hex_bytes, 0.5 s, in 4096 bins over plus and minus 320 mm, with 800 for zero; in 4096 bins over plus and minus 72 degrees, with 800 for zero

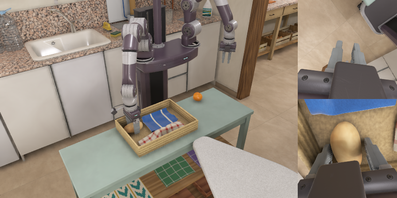R -122 821 996, 1 100 1, 53 0 -85, 69. L 459 681 1457, -1 100 1, -95 -1 31, 22. Base. Camera 844, -3 55 84, 100 5 0

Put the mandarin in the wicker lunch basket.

8208016FF80980180F440800800800800800800C31800800800
